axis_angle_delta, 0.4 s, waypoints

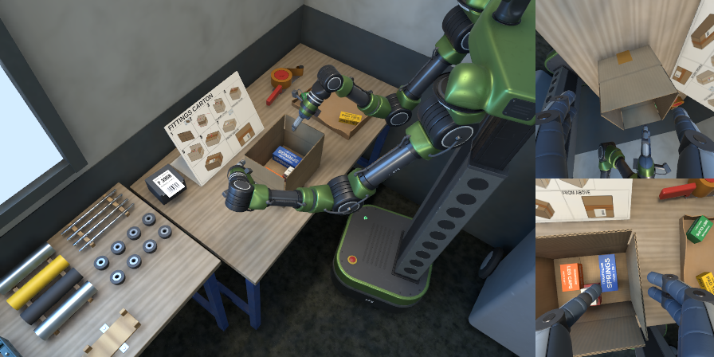R 535 27 240, 28 -16 -95, -25 -96 9, 62, tips 0 -40 145, 12 39 146, -12 39 147. L 587 356 250, -13 -62 -78, 84 -49 25, 126, tips 0 75 146, 12 -74 147, -12 -74 146. Base. Camera 246 1070 1368, 22 -54 -82, -92 -39 1

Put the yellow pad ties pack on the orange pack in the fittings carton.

right position: -8.8 -15.7 -3.6; rotation: -0.06 0.03 1.00 8.0; gripper: 6.2; thumb: 0.0 0.0 0.0; index: 0.0 0.0 0.0; middle: 0.0 0.0 0.0
left position: 0.0 -0.1 0.0; rotation: 0.99 -0.11 -0.01 0.1; index: 0.0 0.0 0.0; middle: 0.0 0.0 0.0
base: 0.0 0.0 0.0
